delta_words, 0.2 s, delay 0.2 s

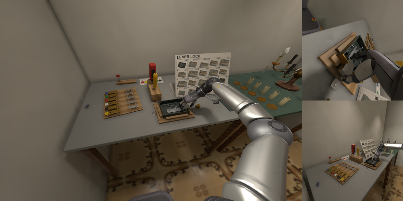R 225 470 449, -4 98 19, -98 0 -20, 55, tips 13 6 104, 20 73 105, 5 73 105, -9 34 55. Base. Camera 1328, 0 68 73, 100 0 0

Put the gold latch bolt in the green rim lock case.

R left 1 up 32 near 2 ccw 1 open 1t500500500i500500500m500500500r500500500
